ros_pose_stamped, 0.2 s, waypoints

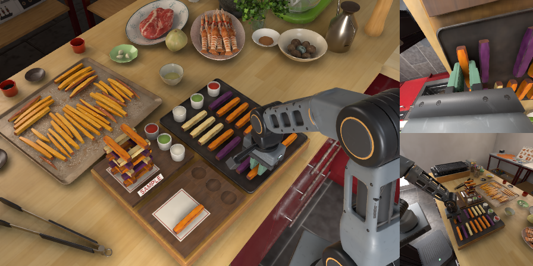R 347 -198 74, 0 1 -100, 97 -25 0, 14. Camera 196 384 930, 31 -54 -78, -87 -49 -1
pose: {position: {x: 0.3472, y: -0.1977, z: 0.0741}, orientation: {x: -0.792, y: -0.611, z: -0.003, w: 0.002}}
gripper: {position: 0.0144}

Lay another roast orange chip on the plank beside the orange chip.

pose: {position: {x: 0.3579, y: -0.1810, z: 0.0968}, orientation: {x: -0.792, y: -0.611, z: -0.003, w: 0.001}}
gripper: {position: 0.0122}
